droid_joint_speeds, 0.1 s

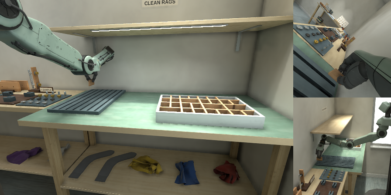R joints -1 60 48 48 -94 -84, 802 178 104, 17 19 -97, -4 98 19, 4, tips 20 43 148, 31 67 150, 9 67 149, -13 45 71. Torso joints 500. Base. Camera -255 -464 295, 94 19 -28, 19 -98 -2

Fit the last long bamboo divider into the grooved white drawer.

[0.29, -0.23, 0.55, -0.10, 0.03, 0.45, 1.00, 0.000, 0.000, 0.000, 0.000, 0.000, 0.000, 0.000, 0.000, 0.000, 0.000, 0.000, 0.000, 0.000, 0.000, 0.000, 0.00]
